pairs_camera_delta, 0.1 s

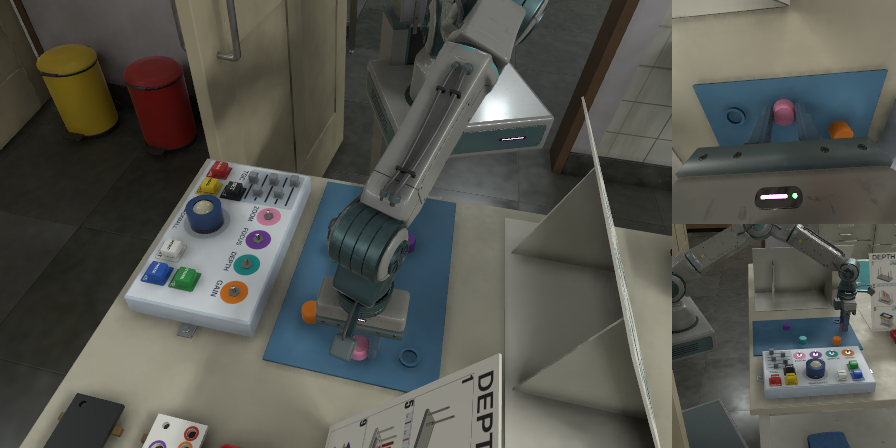R 32 171 693, -1 68 73, -98 -17 14, 29. Camera 645, 1 -68 -73

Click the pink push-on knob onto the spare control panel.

position x=-15 y=-31 z=+3 grip=-29
